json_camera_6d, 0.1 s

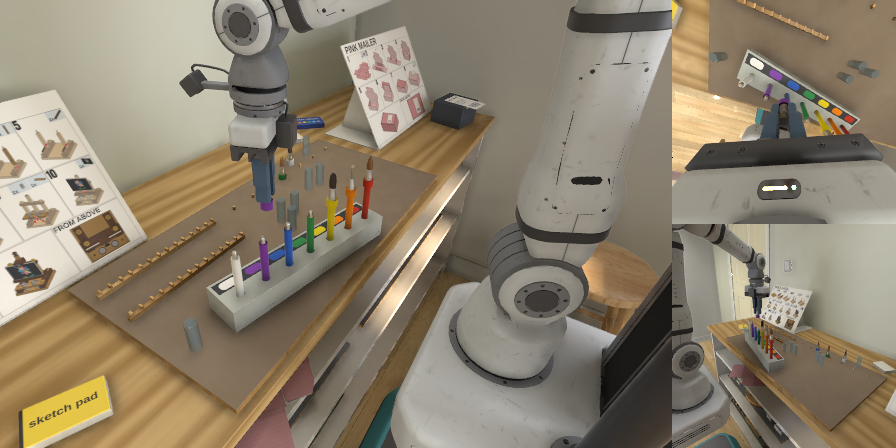R -102 -49 567, -5 80 60, 13 -59 80, 12. Base. Camera 502, 5 -80 -59
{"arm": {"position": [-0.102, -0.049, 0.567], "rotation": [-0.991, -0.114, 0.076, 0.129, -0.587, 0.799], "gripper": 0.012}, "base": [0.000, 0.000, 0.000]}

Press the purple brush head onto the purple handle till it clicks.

{"arm": {"position": [-0.107, -0.027, 0.545], "rotation": [-0.991, -0.114, 0.076, 0.128, -0.582, 0.803], "gripper": 0.008}, "base": [0.000, 0.000, 0.000]}
